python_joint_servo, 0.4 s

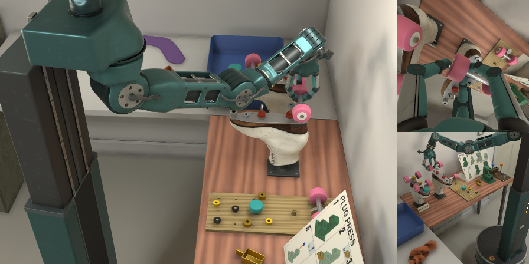R joints -46 60 50 31 -84 131, 468 479 293, 0 0 -100, 15 -99 0, 27, tips 0 -37 152, 14 8 152, -12 7 152. Torso joints 751. Base. Camera 466 -884 1261, -18 75 -64, 98 22 -2
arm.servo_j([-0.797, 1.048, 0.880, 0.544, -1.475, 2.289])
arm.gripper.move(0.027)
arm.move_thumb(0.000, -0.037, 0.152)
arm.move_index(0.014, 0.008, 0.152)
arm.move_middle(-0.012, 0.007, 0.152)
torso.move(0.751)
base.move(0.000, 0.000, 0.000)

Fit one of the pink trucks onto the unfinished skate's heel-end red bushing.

arm.servo_j([-0.798, 1.038, 0.823, 0.548, -1.428, 2.251])
arm.gripper.move(0.013)
arm.move_thumb(0.000, -0.018, 0.146)
arm.move_index(-0.008, -0.004, 0.138)
arm.move_middle(0.011, -0.006, 0.136)
